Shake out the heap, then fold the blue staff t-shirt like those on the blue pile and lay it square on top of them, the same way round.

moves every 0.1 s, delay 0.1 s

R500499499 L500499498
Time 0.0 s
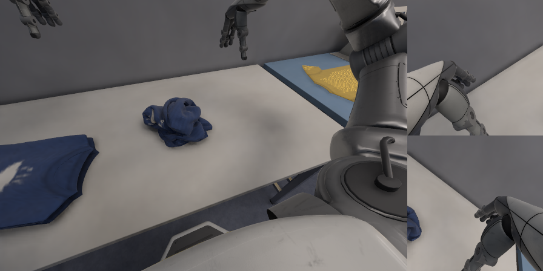C551 R522545378500600500465500594104t509490633i525612635m507613635r489613631e605535335 L400525360500600500535500406104t509510633i525388635m506387635r489387631e365518271 E479549

E510500
E534500
E567501
E599502
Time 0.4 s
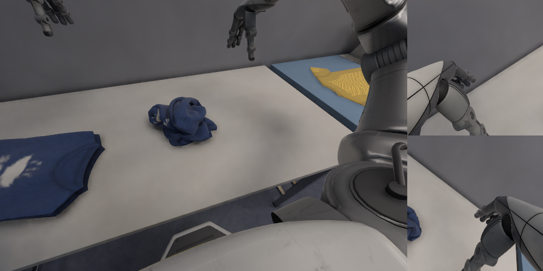C551 R532545376500600500472500596104t509490633i525612635m507613635r489613631e612535327 L410525366500600500528500404104t509510633i525388635m506387635r489387631e368518280 E483549

E621502
E627502
E616501
E588501
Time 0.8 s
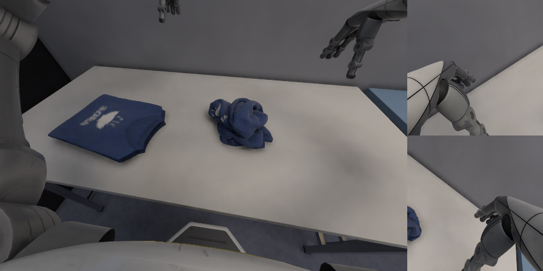C551 R597545342500600500520500598104t509490633i525612635m507613635r489613631e644535262 L484525391500600500480500402104t509510633i525388635m506387635r489387631e407518335 E511550

hold
hold
hold
hold
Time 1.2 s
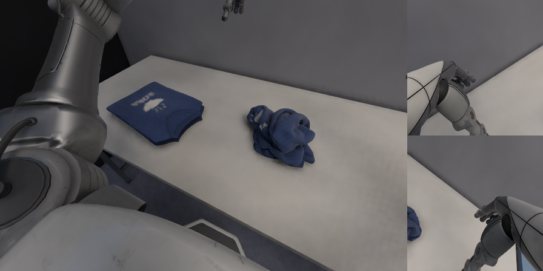C551 R620544316500600500542500591104t509490633i525612635m507613635r489613631e648535227 L521525390500600500458500409104t509510633i525388635m506387635r489387631e433518353 E524550

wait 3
E497500
E477497
E446492
E413487
